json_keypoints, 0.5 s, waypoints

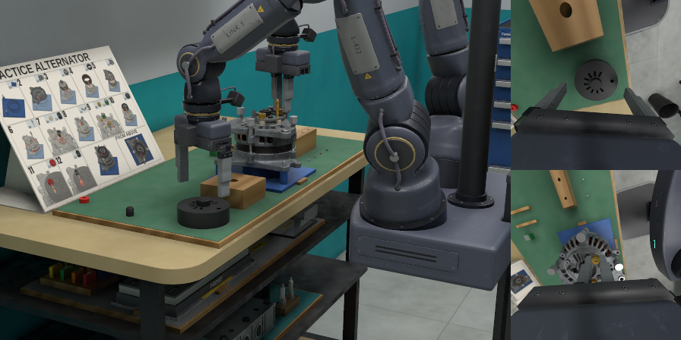R 392 -18 167, 0 0 -100, -99 16 0, 14. L 389 317 86, 0 0 -100, -94 35 0, 110. Base. Camera -387 1596 547, 44 -85 -28, -89 -46 1
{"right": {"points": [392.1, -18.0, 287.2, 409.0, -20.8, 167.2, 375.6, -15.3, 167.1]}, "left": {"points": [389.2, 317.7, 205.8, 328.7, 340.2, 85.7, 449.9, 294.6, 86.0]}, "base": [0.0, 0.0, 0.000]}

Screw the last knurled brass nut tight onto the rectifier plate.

{"right": {"points": [392.9, -17.8, 287.5, 416.2, -24.8, 167.5, 369.2, -11.3, 167.5]}, "left": {"points": [389.1, 317.8, 205.8, 328.7, 340.3, 85.7, 449.9, 294.7, 86.0]}, "base": [0.0, 0.1, 0.000]}
